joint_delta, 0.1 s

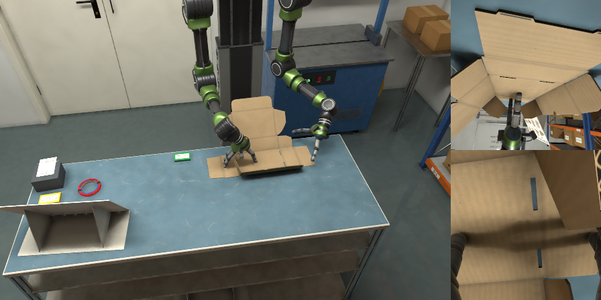R joints -8 0 90 40 -84 97, 460 -95 815, 1 0 -100, -2 -100 0, 126, tips 0 -75 145, 12 75 146, -12 76 146. L joints 28 -11 95 56 -62 159, 438 215 844, 9 -70 -71, 99 13 0, 126, tips 0 102 127, 12 -102 129, -12 -102 129. Torso joints 706. Base. Camera 1649 -311 2055, -72 9 -69, 15 99 -3

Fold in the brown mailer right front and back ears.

R503502482503507489492t500503502i500496502m500496502 L482490469515546478500t500501499i500500500m500500500 T499
